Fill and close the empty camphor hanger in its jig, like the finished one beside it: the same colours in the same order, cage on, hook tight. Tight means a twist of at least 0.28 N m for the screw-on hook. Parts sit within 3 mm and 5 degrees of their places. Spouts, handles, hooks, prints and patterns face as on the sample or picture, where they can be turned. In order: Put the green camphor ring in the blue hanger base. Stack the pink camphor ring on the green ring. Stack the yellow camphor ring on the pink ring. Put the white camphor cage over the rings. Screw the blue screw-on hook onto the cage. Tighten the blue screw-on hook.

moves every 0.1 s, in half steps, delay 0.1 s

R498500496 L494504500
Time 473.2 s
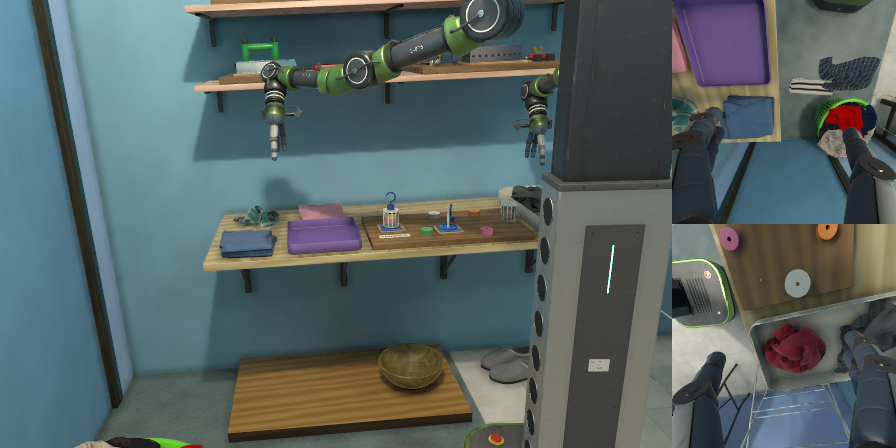C518 R676606738500600499504501600126t500425646i512574647m488574647e687514678 L451580679500600500496500400126t500575645i512426647m488426647e519520645

B500501503
B500505512
B500511524
B500517536
B500522547
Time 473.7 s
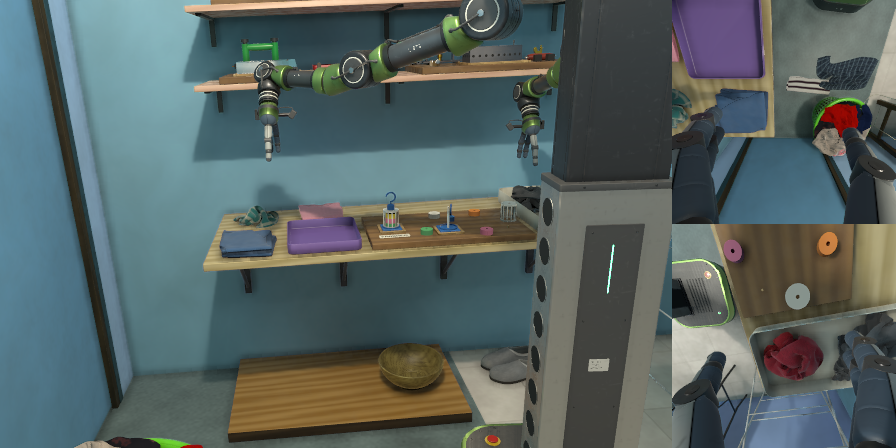C518 R663606740499600499498501600126t500425646i512574647m488574647e677514680 L443579668499600500502500400126t500575645i512426647m488426647e511520638

B500526558
L487506501 B500530566
B500533573
B499535578
B499536581
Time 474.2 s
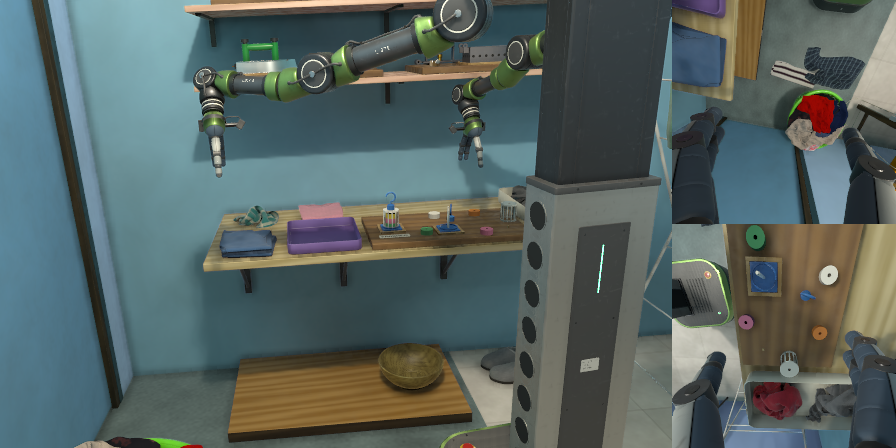C518 R612606739500600499477501597126t500425646i512574647m488574647e644513684 L412580623500600500523500403126t500575645i512426647m488426647e489520612

B499537582
B499537581
L499502498 B499538581
B499534575
B500530567
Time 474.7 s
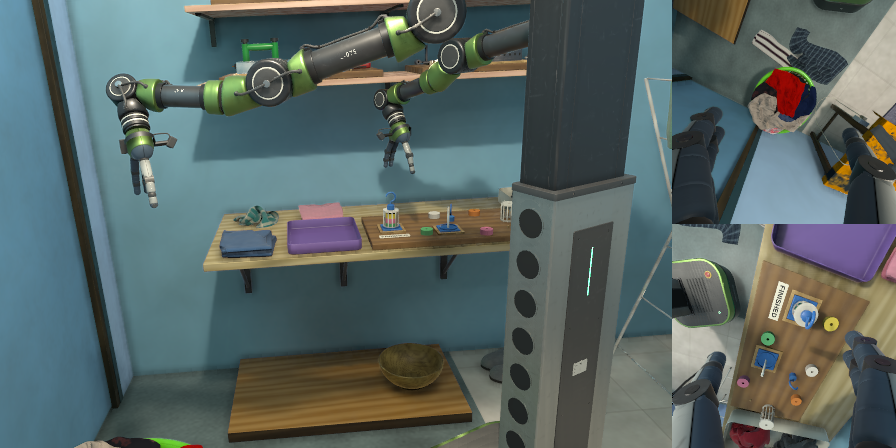C518 R540605718501600500448501585126t500425646i512574647m488574647e584515676 L386580544500600500552500415126t500575645i512426647m488426647e463522555

B500526559
B500522550
B499517539
B500512527
B500507515
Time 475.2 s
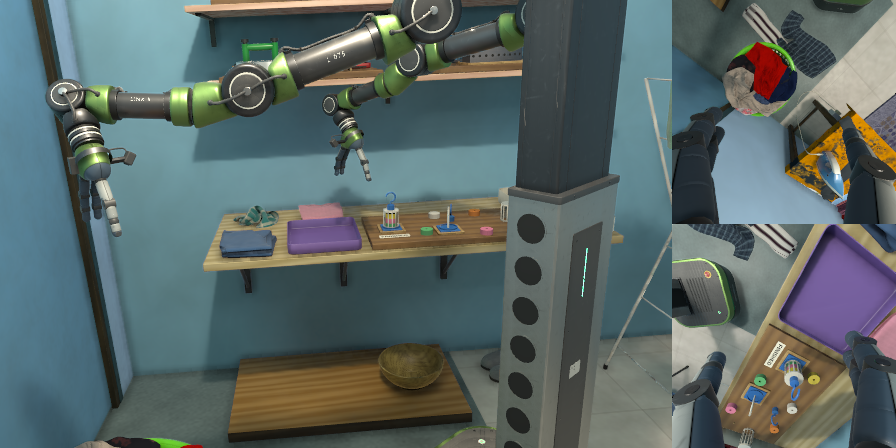C518 R507605698501600500434501575126t500425646i512574647m488574647e557514664 L383580502500600500566500424126t500575645i512426647m488426647e457522525

R500504504
hold
hold
hold
hold
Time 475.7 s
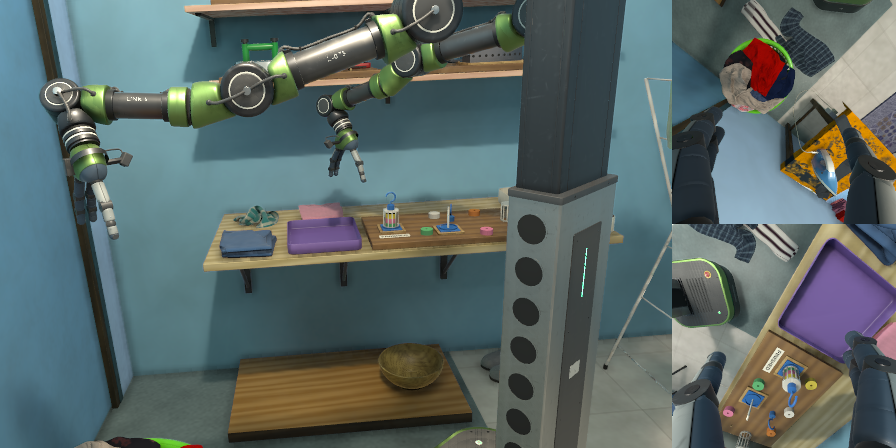C518 R506605698500600499434501575126t500425646i512574647m488574647e556514663 L384580501500600500566500425126t500575645i512426647m488426647e457522524

hold
hold
hold
hold
hold
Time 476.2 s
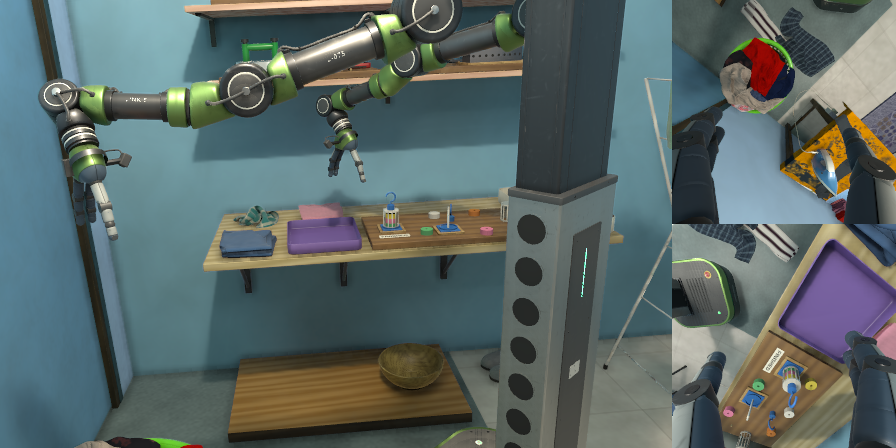C518 R506605698500600500434501575126t500425646i512574647m488574647e556514663 L384580500500600500566500425126t500575645i512426647m488426647e457522524

hold
hold
R479508513506500509500t500508500i500492500m500492500
R466516527510498515500t500512500i500488500m500488500e519564488
R468528532513492523500t500511500i500489500m500489500e532606483
R481542534511480526500t500510499i500490499m500490499e547626479
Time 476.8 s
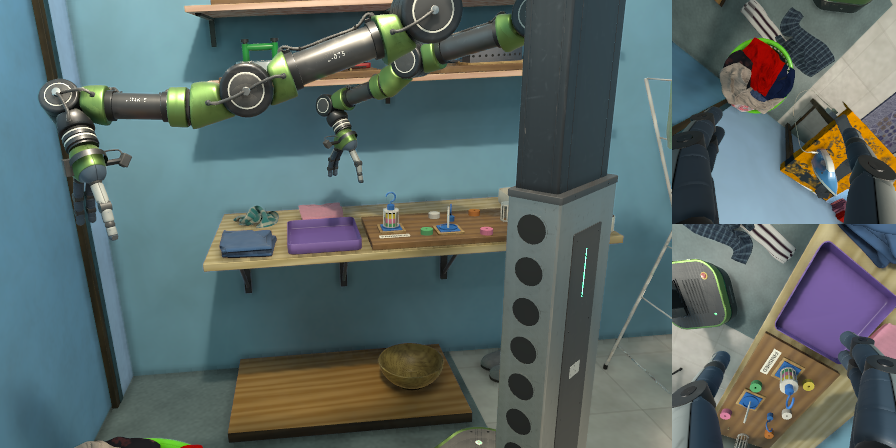C518 R504606699497600502434497575116t500432646i512566647m488566647e556517663 L383580500500600500566500425126t500575645i512426647m488426647e457522524

R499558539512460536500t500511500i500489500m500489500e563636479
R513576547514438544500t500511500i500489500m500489500e578636479
R530582546520418548500t500512500i500488500m500488500
R548578539523404547500t500511500i500489500m500489500
R572568523527396539500t500511500i500489500m500489500
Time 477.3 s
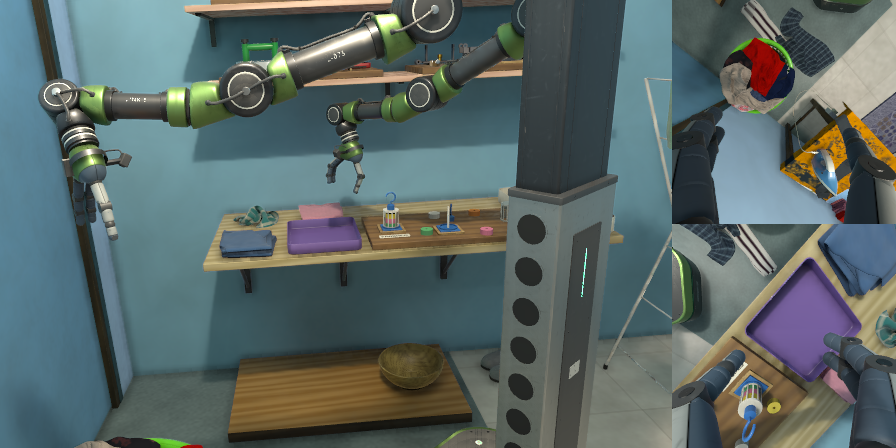C518 R503618708468595505417470547078t500451646i512547647m488547647e572548657 L384580500500600500566500425126t500575645i512426647m488426647e457522524

R591558511532392530500t500507500i500494500m500494500
R610552499534390519500t500509499i500493499m500493499
R620550492534392510500t500503500i500497500m500497500
R628550491534396499500t500508499i500493500m500493500
R630552495533402491500t500521495i500483497m500483497
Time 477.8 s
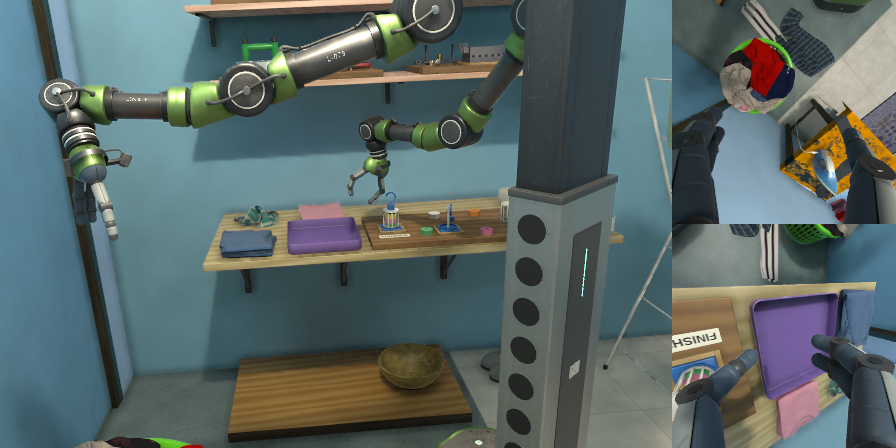C518 R520628710452588495414452482057t500463645i512537646m488537646e590567647 L384580500500600500566500425126t500575645i512426647m488426647e457522524

R630556501533410485500t500506499i500496499m500496499
R626558507532416478500t500494501i500504500m500504500
R625562516531422475500i500508502m500508502
R621564522529426471500
R618566530528430469500
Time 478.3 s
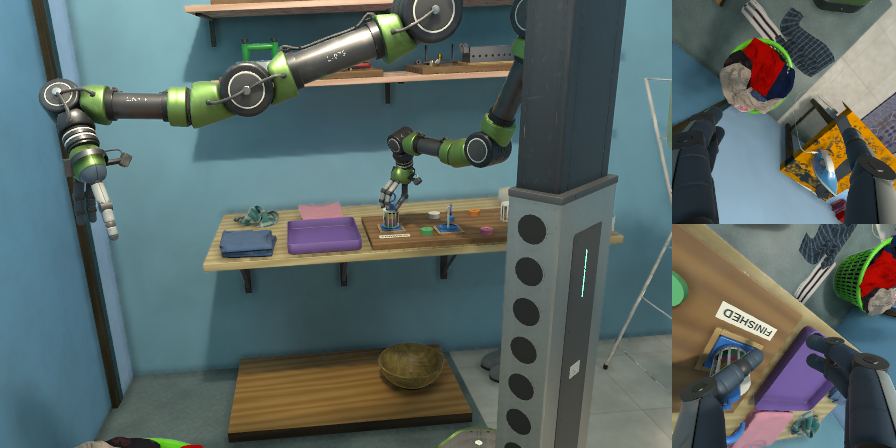C518 R548639710469594488442472423050t500466645i512534646m488534646e608578634 L384580500500600500566500425126t500575645i512426647m488426647e457522524

R613566534527434465500
R603562536525442466500
R590554535521450468500
R568540529516462476500
R547528520512474482500
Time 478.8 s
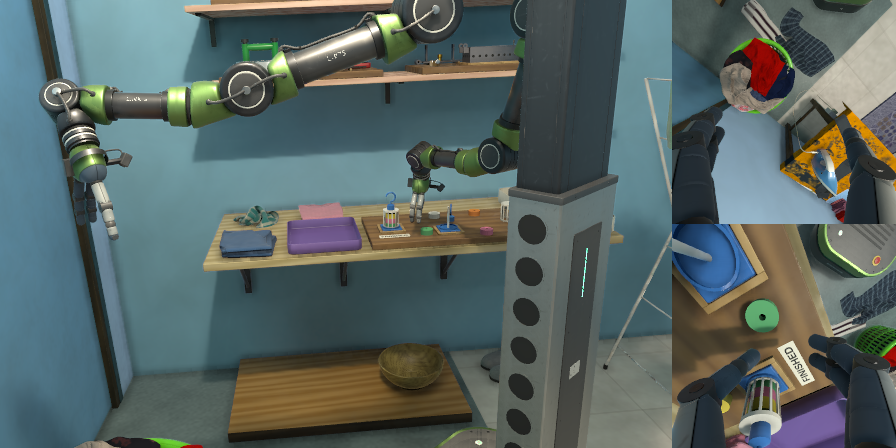C518 R570651716493600496475495403052t500465645i512535647m488535647e614581629 L384580500500600500566500425126t500575645i512426647m488426647e457522524

R527518513508486488500
hold
hold
hold
R497502499
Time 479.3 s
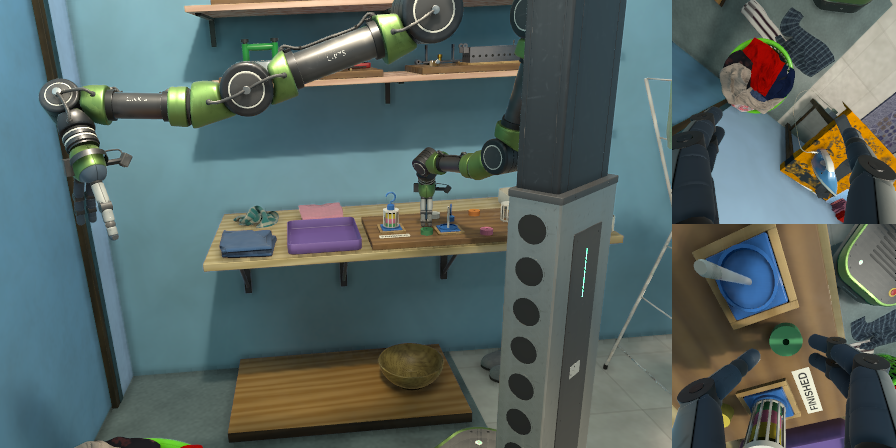C518 R575654719500600500484500401052t500465645i512535647m488535647e615581629 L384580500500600500566500425126t500575645i512426647m488426647e457522524

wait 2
L496508500
Re502508499 L496512500e500510500
Re503516497 L496520500e500518500
Re503524497 L496526500e501526502
R498500501e503532497 L496532500e501534502
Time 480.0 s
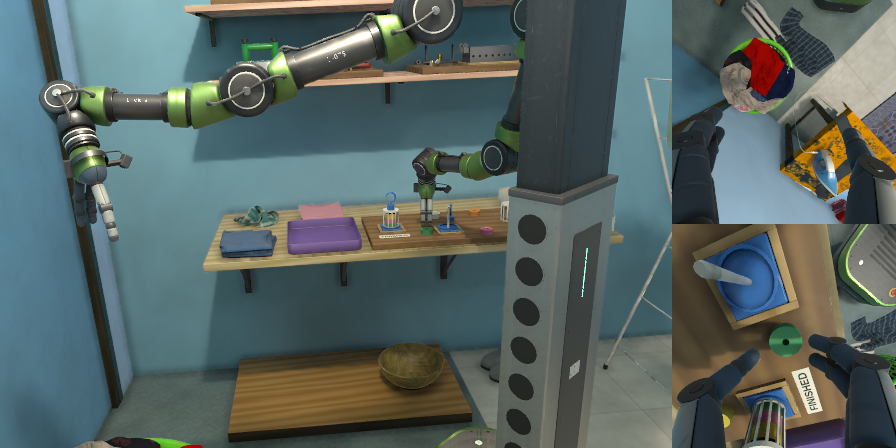C518 R575654718500600500484500401052t500465645i512535647m488535647e615582629 L384581500500600500566500425126t500575645i512426647m488426647e457522524

Re505538496 L496540500e501538502
Re505544496 L496546500e501546502
Re503548497 L496552502e501550502
Re503552497 L496554500e501554502
Re501554497 L496558500e500556500
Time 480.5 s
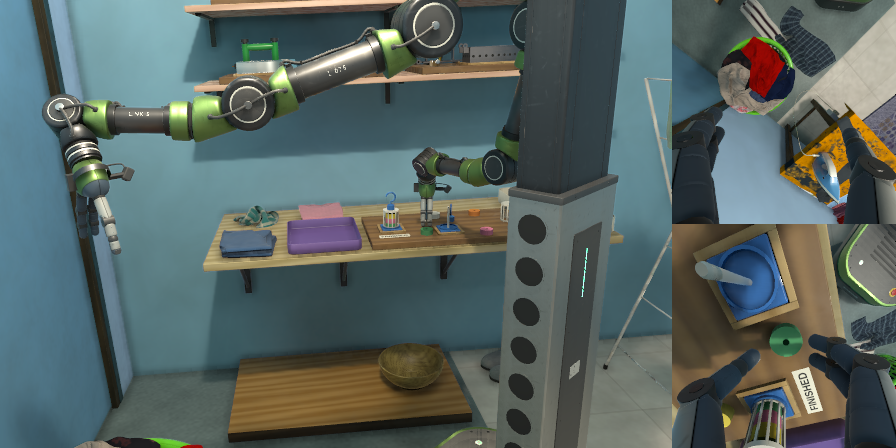C518 R575653718500600500484500401052t500465645i512535647m488535647e616591627 L384589500500600500566500425126t500575645i512426647m488426647e457531524

Re502556499 L496562500e500558500
Re500556500 L496564500e500558500
Re499556503 L496566500e500558500
Re499556503 L496564500e500558500
Re498556505 L496564500e500558500
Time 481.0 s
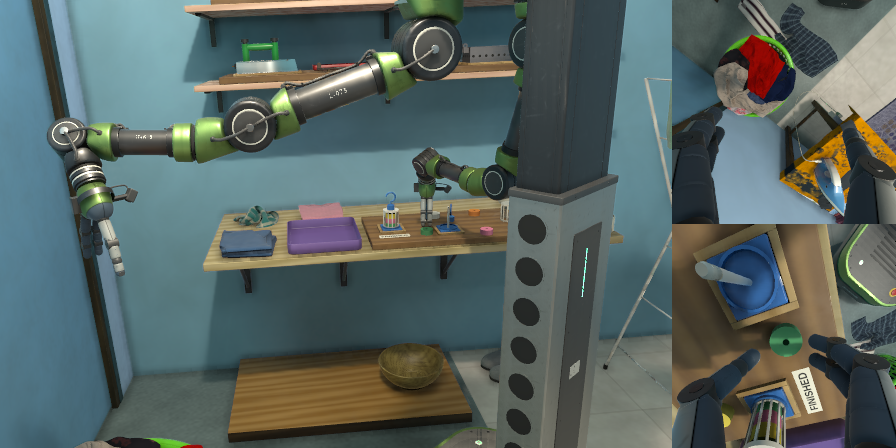C518 R575653718500600500484500401052t500465645i512535647m488535647e616600627 L384599500500600500566500425126t500575645i512426647m488426647e457540524

Re498556505 L496562502e501560502
Re496556506 L496560502e501560502
Re497556508 L496556502e501560502
Re495552509 L496550500e500556500
Re495544509 L496544500e500548500
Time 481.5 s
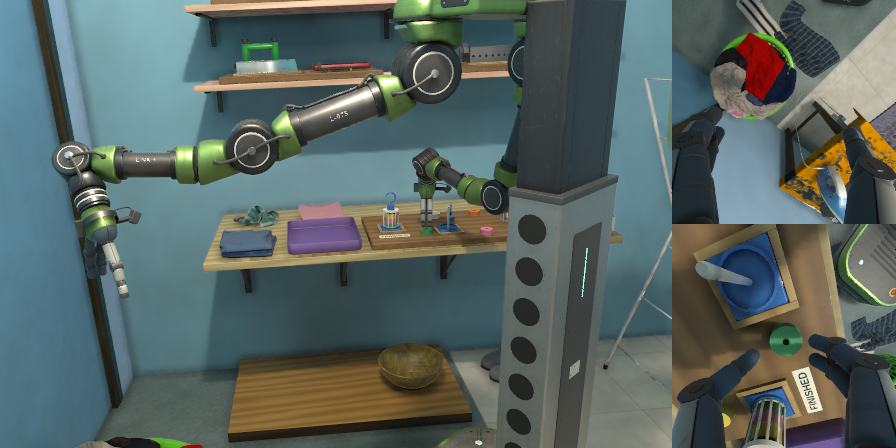C518 R575653719500600500484500401052t500465645i512535647m488535647e615611628 L384610500500600500566500425126t500575645i512426647m488426647e457551524

R498504501e497536508 L496538500e500540500
Re496526506 L496532500e500530500
L496526500e500522500
R496504500 L496518500
hold
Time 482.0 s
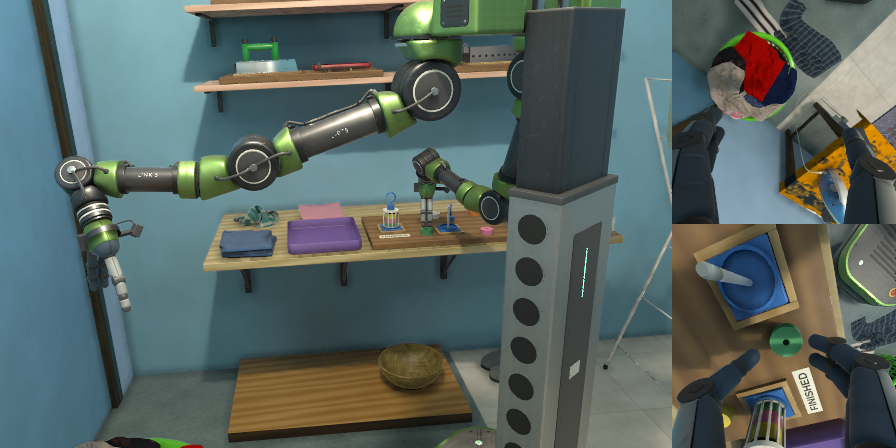C518 R575653719500600500484500401052t500465645i512535647m488535647e615618629 L384617500500600500566500425126t500575645i512426647m488426647e457559524

hold
hold
R498504501
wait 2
R499514498t500502500i500498499m500498499
R499524498t500505499i500495499m500495499
R500536496498500501500t500501500i500499500m500499500
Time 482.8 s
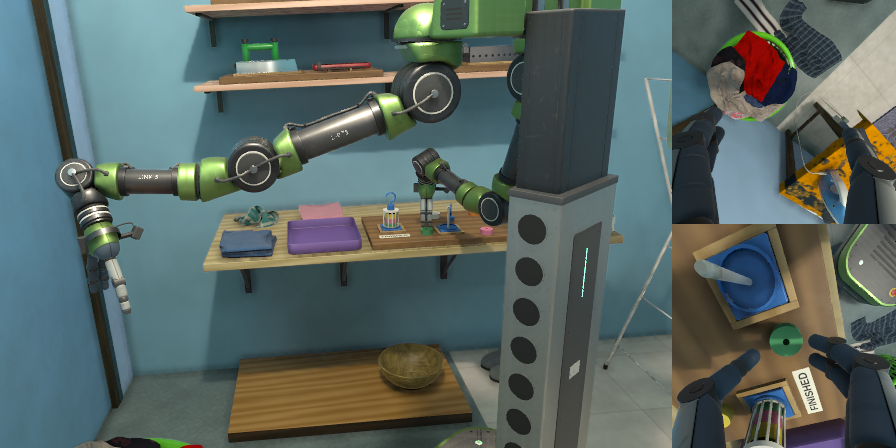C518 R575654719500600500484500401052t500465645i512534647m488534647e615618629 L384617500500600500566500425126t500575645i512426647m488426647e457559524

R499540498t500504500i500497500m500497500
R497538499t500502501
R497532499t500504500i500495500m500495500
Rt500504500
Rt500505500i500495500m500495500
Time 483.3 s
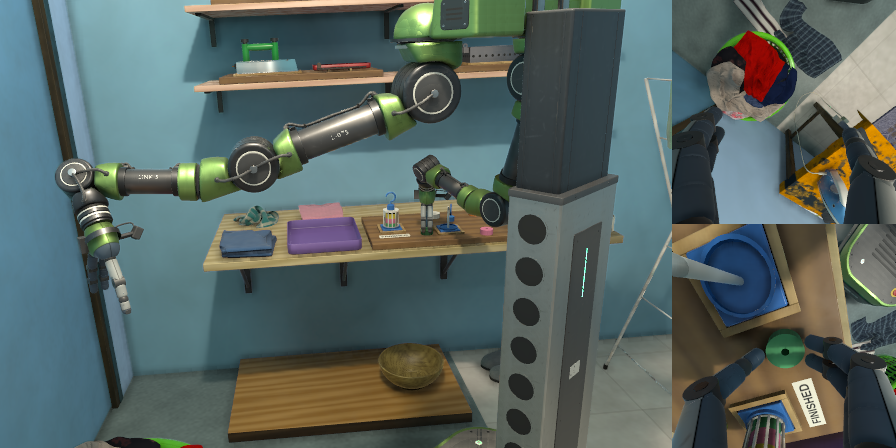C518 R575661718500600499484499401041t500471645i512529646m488529646e615619628 L384617500500600500566500425126t500575645i512426647m488426647e457559524

Rt500499500i500495500m500496500
Rt500499500i500501500m500499500
Rt500505499i500498500m500498500
Rt500510498i500496499m500496499
Rt500513497i500492498m500493498
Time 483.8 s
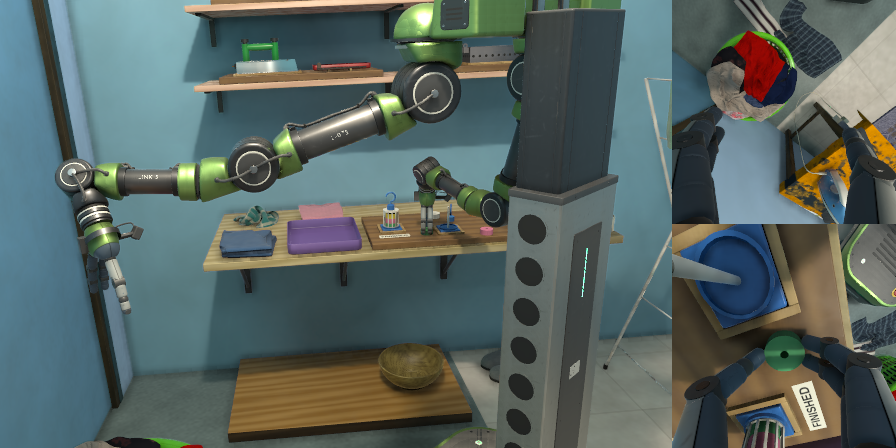C518 R575661718500600499484499401037t500473645i512527647m488526647e615619628 L384617500500600500566500425126t500575645i512426647m488426647e457559524

Rt500511497
R496506502i500491498m500491498
hold
hold
R496506500
L496506502
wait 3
R498490501
R498470501
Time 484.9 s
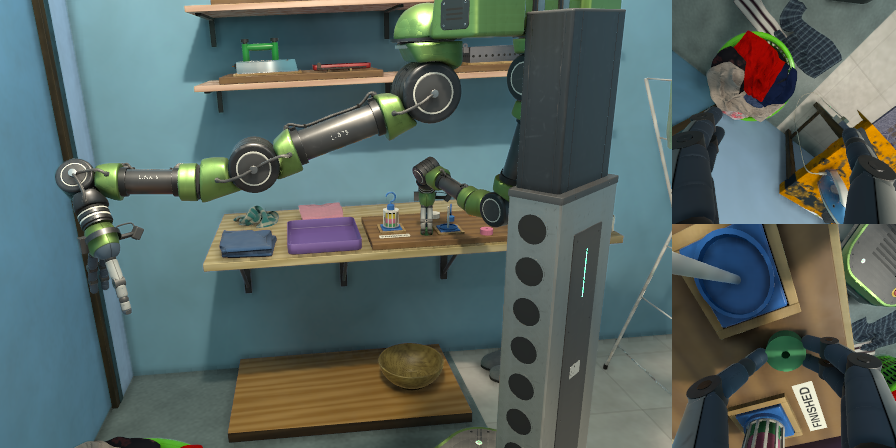C518 R575661718500600499484499401035t500474645i512527646m488526646e615619628 L384618500500600500566500425126t500575645i512426647m488426647e457559524

R503438503502502499500
R510412504502504499500
R523398508500506500500
R538400513500508500500
R557416518500508500500
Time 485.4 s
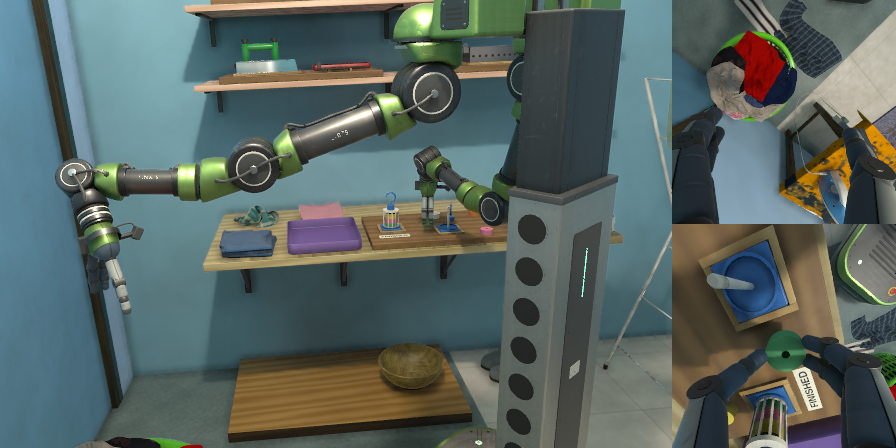C518 R577647719500600500482500402035t500474645i512527646m488526646e614618631 L384618500500600500566500425126t500575645i512426647m488426647e457559524

R572438523499508498500
R579460524499508498500
R576476523
R559492517
R539504512500502500500
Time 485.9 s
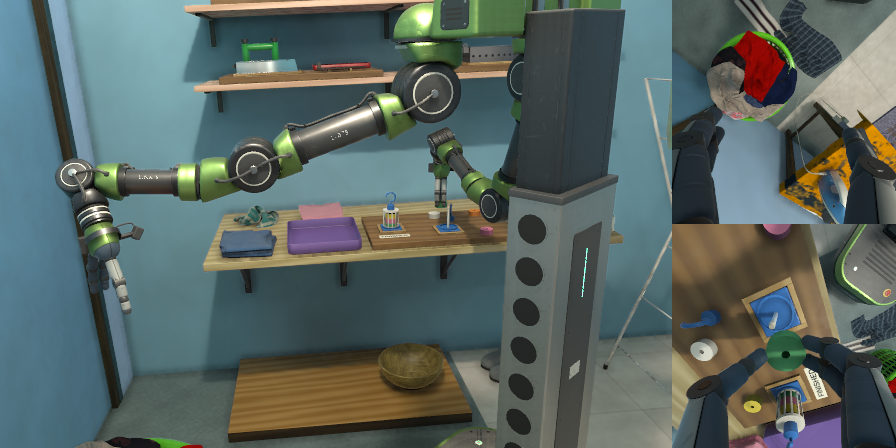C518 R590637722500600500477500403035t500474645i512527646m488526646e616617633 L384617500500600500566500425126t500575645i512426647m488426647e457559524

hold
hold
hold
hold
hold
hold
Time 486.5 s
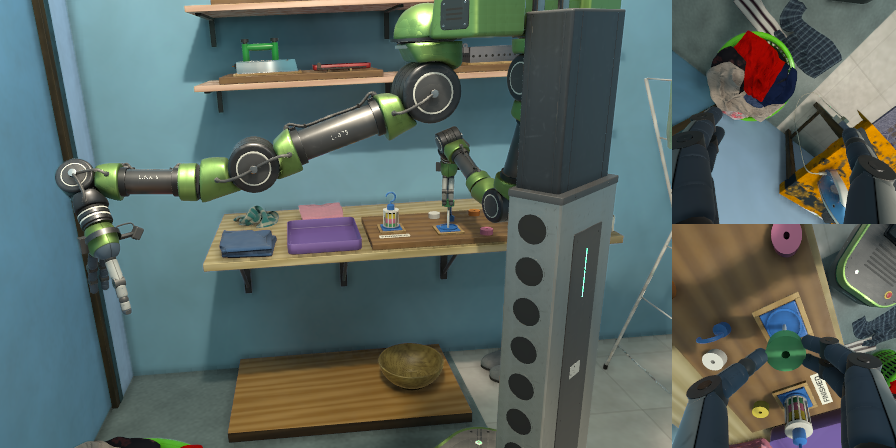C518 R595637724499600500476500403035t500474645i512527646m488526646e618618633 L384617500500600500566500425126t500575645i512426647m488426647e457559524

hold
R498504501
R501508502497500499500
R503512501
R501514502
R500516500
R498516501
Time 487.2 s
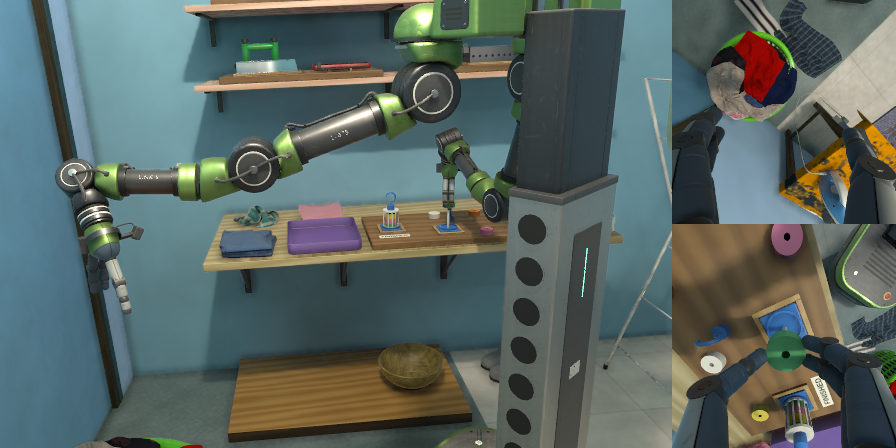C518 R596639724500600499476499403035t500474645i512527646m488526646e618618633 L384618500500600500566500425126t500575645i512426647m488426647e457559524

hold
hold
hold
hold
R497514499
R497526499
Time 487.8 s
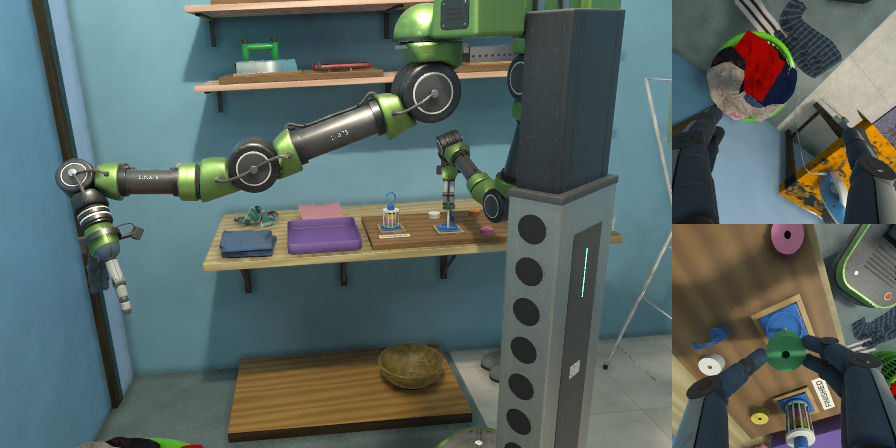C518 R596640724500600499476499403035t500474645i512527646m488526646e618618633 L384618500500600500566500425126t500575645i512426647m488426647e457559524

R497546499
R497560499
R497572499
R496572502
R496566500
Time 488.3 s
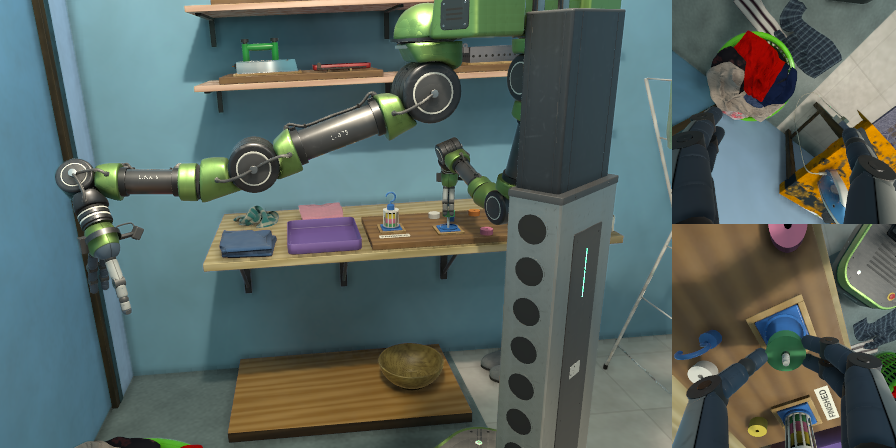C518 R596648724500600499476499403035t500474645i512527646m488526646e619619630 L384618500500600500566500425126t500575645i512426647m488426647e457559524

R497554499t500507498i500493498m500493498
R497536499t500502500i500498500m500498500
R498524501t500499500i500501500m500501500
Rt500498500i500502500m500502500
Rt500497500i500503500m500503500
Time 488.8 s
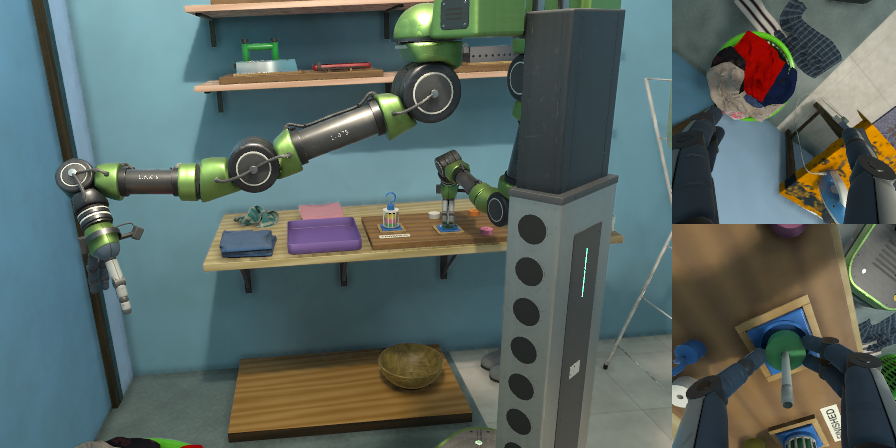C518 R596658724500600499476499403038t500472645i512528647m488527647e620619628 L384618500500600500566500425126t500575645i512426647m488426647e457559524

Rt500497500i500503500m500504500
Rt500497500m500503500
hold
Rt500498500
R497500499t500496500i500504500m500504500
R499488498
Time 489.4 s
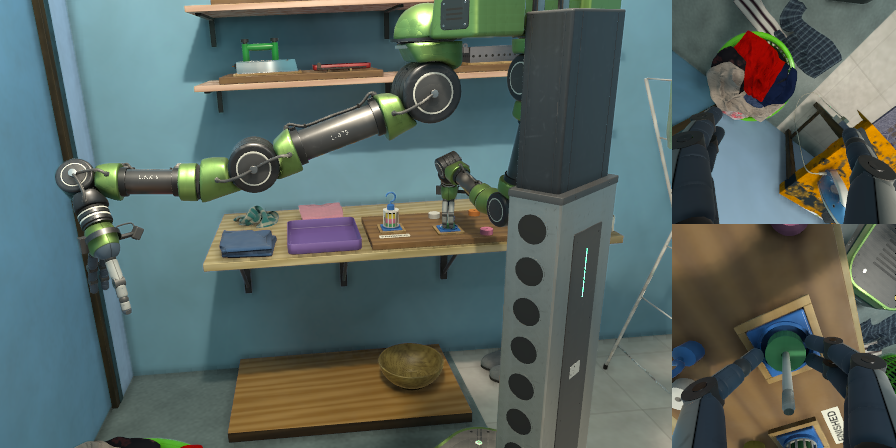C518 R596658724500600499476499403046t500468645i512531647m488531647e620619628 L384618500500600500566500425126t500575645i512426647m488426647e457559524

R504478498500504500500
R520474492500512500500i500501500m500501500
R542476485500524500500
R569484474500544500500
R594490466500562500500
